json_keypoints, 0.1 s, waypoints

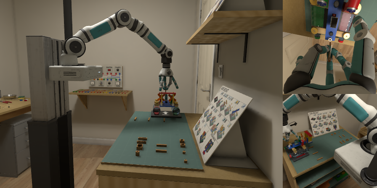R 598 368 1059, 0 0 -100, -75 66 -1, 1, tips 0 -9 146, 89 -29 145, 6 7 146, -5 6 147, -95 -31 143. Base. Camera 600 -1149 1245, -12 98 -15, 99 12 1
{"arm": {"points": [597.3, 368.9, 1179.3, 605.7, 361.3, 1059.3, 590.0, 375.3, 1059.2], "thumb": [0.0, -8.6, 146.1], "index": [89.4, -28.7, 145.2], "middle": [5.6, 6.6, 146.5], "ring": [-5.4, 6.3, 147.1], "little": [-94.6, -31.0, 143.1]}, "base": [0.0, 0.0, 0.000]}

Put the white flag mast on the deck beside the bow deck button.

{"arm": {"points": [591.9, 369.1, 1163.4, 603.1, 360.8, 1043.8, 589.2, 375.3, 1043.2], "thumb": [0.0, 2.2, 140.5], "index": [89.8, -28.9, 144.7], "middle": [-0.1, -1.6, 140.6], "ring": [0.7, -3.6, 140.2], "little": [-95.1, -31.2, 142.8]}, "base": [0.2, 0.4, 0.001]}
